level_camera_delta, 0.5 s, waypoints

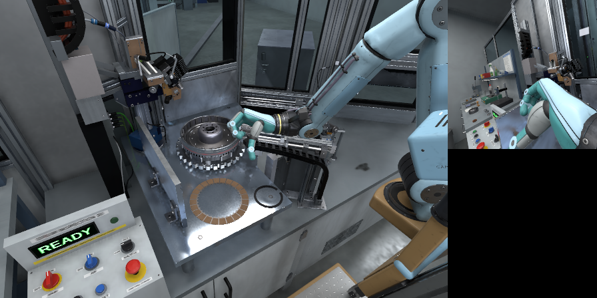R 12 438 579, -76 42 -50, -65 -53 55, 53, tips 15 -36 107, 19 31 93, 5 33 83, -9 31 87, -18 32 73. Camera 727, 0 64 77, 100 0 0

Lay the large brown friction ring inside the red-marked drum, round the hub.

R480585530534560485501t499500501i500500500m500501501r500500500l500500500
